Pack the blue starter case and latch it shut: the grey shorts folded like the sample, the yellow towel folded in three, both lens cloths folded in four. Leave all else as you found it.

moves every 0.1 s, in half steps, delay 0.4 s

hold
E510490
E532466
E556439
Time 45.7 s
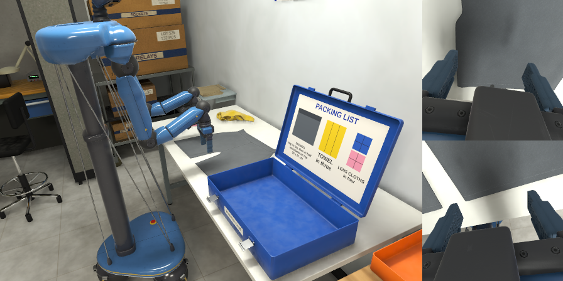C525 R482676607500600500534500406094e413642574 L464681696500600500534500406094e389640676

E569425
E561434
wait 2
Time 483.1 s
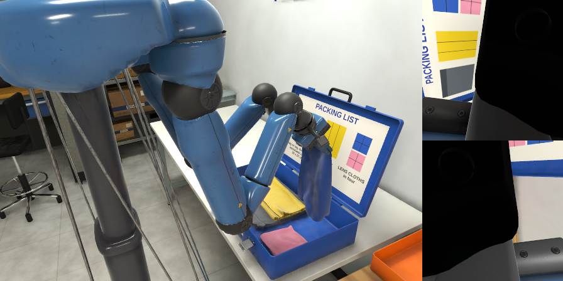C525 R582606452561575526569434529002e505621402 L571606478561575525431566471002e479617478

B501521500
B501525499
B501530499
B501534499
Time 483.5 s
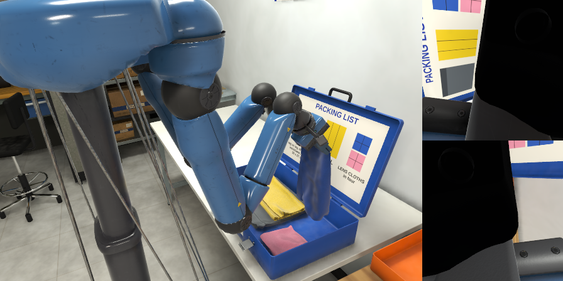C525 R581606453561575526569434529002e504621404 L570606480561575525431566471002e478617480

B501538499
B501542500
B502546500
B502549499
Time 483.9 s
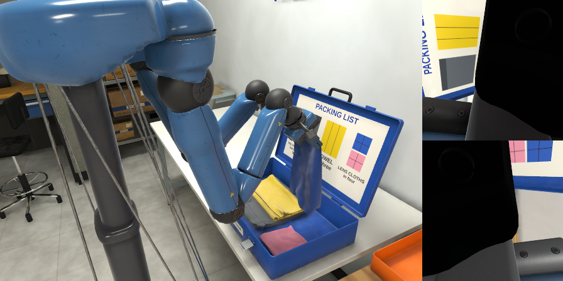C525 R577606466561575526569434529002e499621418 L566606492561575525431566471002e473617494

B502552499
B502555499
B502557499
B502559499
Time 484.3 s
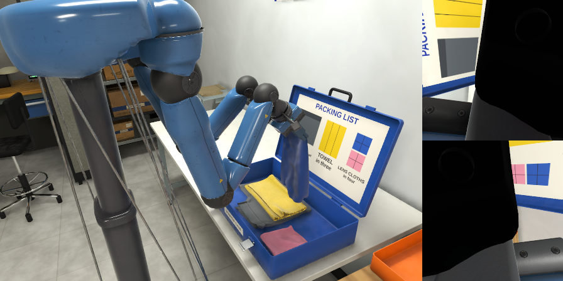C525 R570606484561575526569434528002e492621437 L559606510561575525431566471002e466617513

B502561499
B502563499
B502564499
B502564498
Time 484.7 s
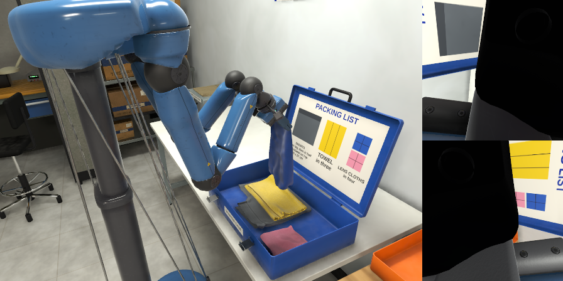C525 R562606507561575525569434528002e483621460 L551606533561575525431566471002e458617537

B502564498
B502564499
B502564499
B502563499
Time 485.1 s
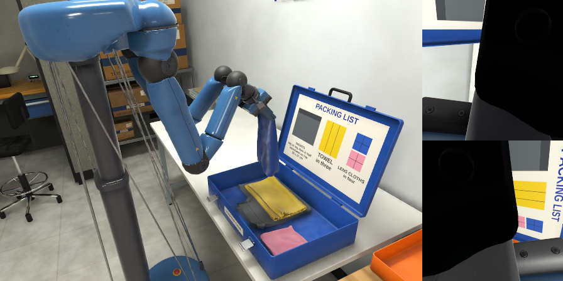C525 R552606533561575525569434528002e473621486 L541606559562575525431566471002e448617563

B503562499
B503561499
B502559499
B501556499
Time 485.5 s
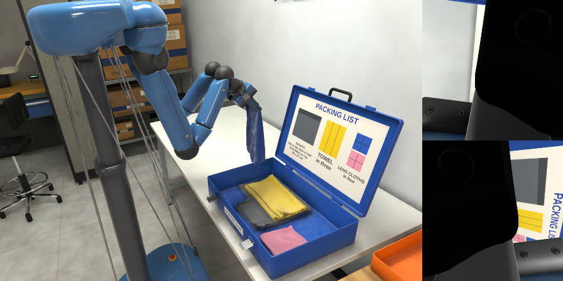C525 R542606559561575525570434528002e463621513 L532606586562575524431566472002e439617590

B502553499
B502550499
B501548499
B501545499
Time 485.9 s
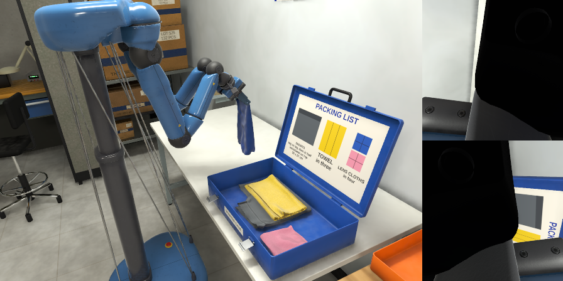C525 R534606581561575524570434528002e457621532 L524606608562575524431566472002e432617609

B502540499
B502536500
B501532500
B501528499
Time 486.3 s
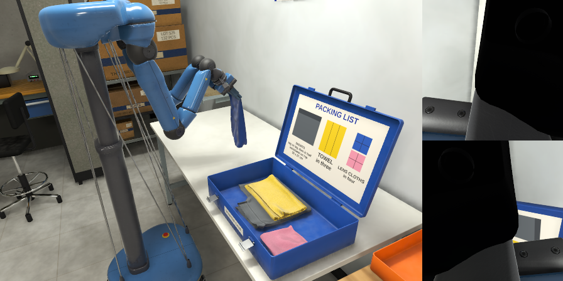C525 R526606604562575524570434527002e447621558 L515606631562575524430566472002e423617635

B501523499
B500518500
B500513500
B500509500
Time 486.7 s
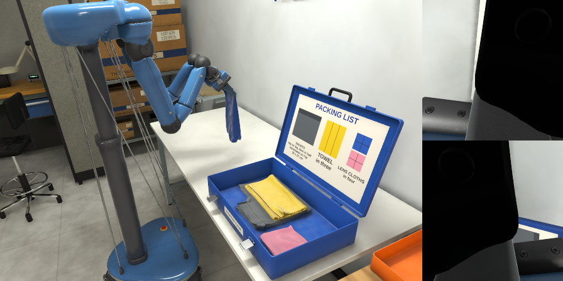C525 R521606618562575524570434527002e444621569 L511606645562575524430566472002e419617646

hold
hold
hold
hold
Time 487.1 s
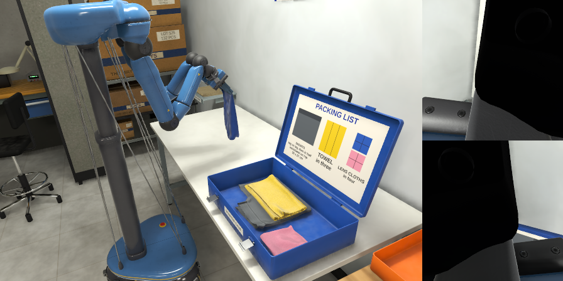C525 R518606626562575524570434527002e440621577 L508606653562575524430566472002e416617654

hold
hold
hold
hold
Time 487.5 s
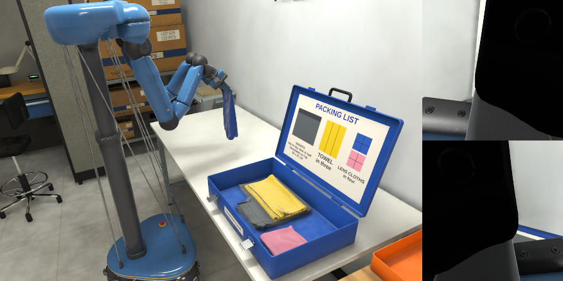C525 R518606626562575524570434527002e440621578 L508606653562575524430566472002e416617655

hold
hold
hold
hold
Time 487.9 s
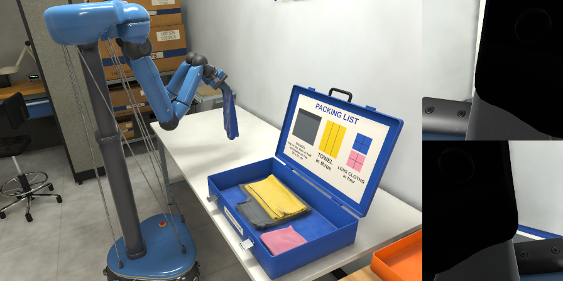C525 R518606626562575524570434527002e440621578 L508606653562575524430566472002e416617655

R504500508500496500500 L499500504500496500500
R508500518500492500500 L498500510500492500500
R514500531500488500500 L498500516500488500500
R520502544499482502500 L500502523499482502500
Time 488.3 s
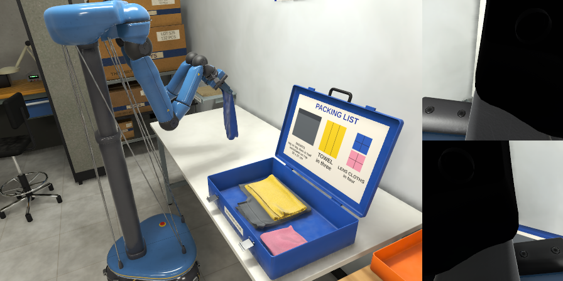C525 R518606626562575524570434527002e440621578 L508606653562575524430566472002e416617655

R527504555499476502500 L501506532499476502500
R528508562499472502500 L499508536497472501500
R526510561497470501500 L499510536497470501500
R525510558497470501500 L502512535499470502500
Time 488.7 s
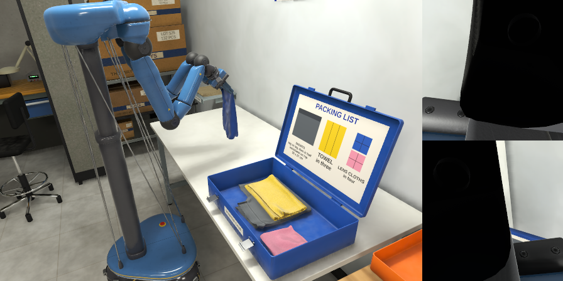C525 R521606631559575528568434533002e444619580 L508606656560575528433566467002e417617654

R524512556500472500500 L502514535499472502500
R523516553500472500500 L502516535499472502500
R522518551499470502500 L504518536499472502500
R520520548499470502500 L505518534499472502500
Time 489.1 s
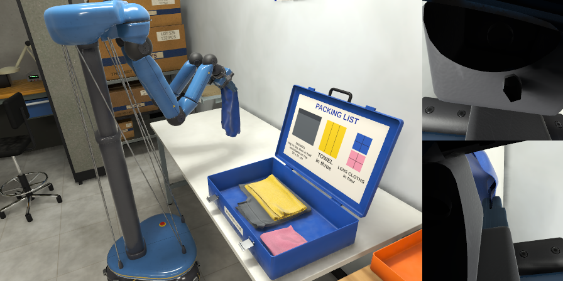C525 R526608643552577537562436546002e449617584 L508608662553576538439565454002e419616655

R519522546499472502500 L506520536499470502500
R517522545499472502500 L506524536497472503500
R516524542497474501500 L505526532497476503500
R515528540497480501500 L507528533497480503500
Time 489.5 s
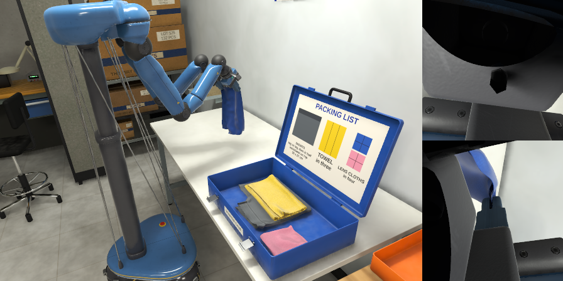C525 R532612656540578548549437560002e457613589 L508612671541577548451563440002e423615656

R514540537494488504500 L510538531494488504500
R516550532490496505500 L512550530490496505500
R514552526490500503500 L513552528490500503500
R509548521492500504500 L511548523492500504500
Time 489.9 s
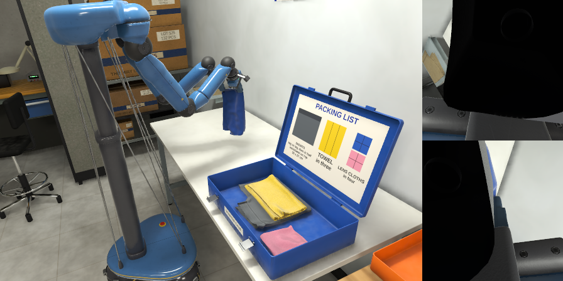C525 R536618666529579554537439570002e463609593 L510618679529579554463561430002e426613658

R505534515495500502500 L507536515495500502500
R504520508496500500500 L505522508496500500500
R499514497 L500516500
R496514492497500501500 L496514492497500501500
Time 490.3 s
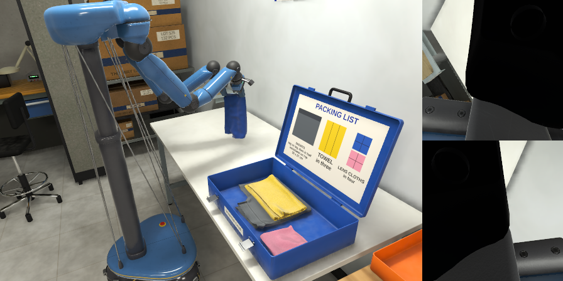C525 R539629673524583550536445575002e466605597 L513628686524583550464555425002e426613661

R492524486494500504500 L493522485494500504500
R489534479492500505500 L489532479492500504500
R485538471490500505500 L485538471490500505500
R482536463490500503500 L482536463490500505500
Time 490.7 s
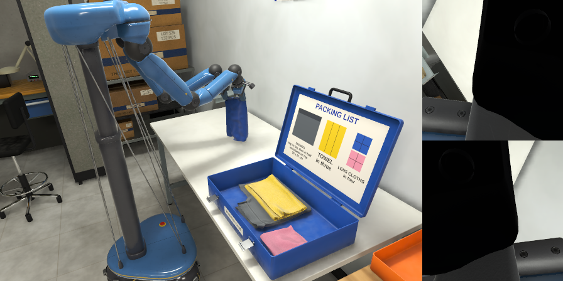C525 R539634674523585547537448577002e466605598 L513634687523585547463553423002e426614662

R477534457492500504500 L477534457490502503500
R477532453492500505500 L474532454492500504500
R477532453492500504500 L476530455492500504500
R477534457492500504500 L478534456492500504500
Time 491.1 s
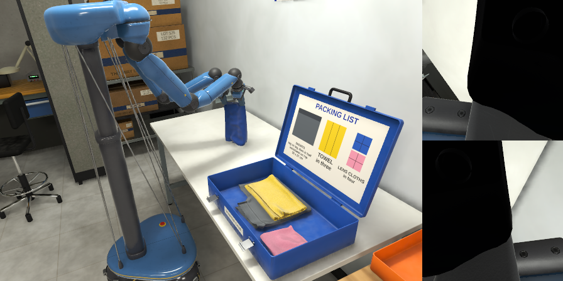C525 R537640670520588542538453579002e464606596 L511640683520588543462547421002e424614661

R479536460492500504500 L481538459492500504500
R481538461492500504500 L481540461492500504500
R481542461492500504500 L480540463492500504500
R481542461492500504500 L480538463492500504500
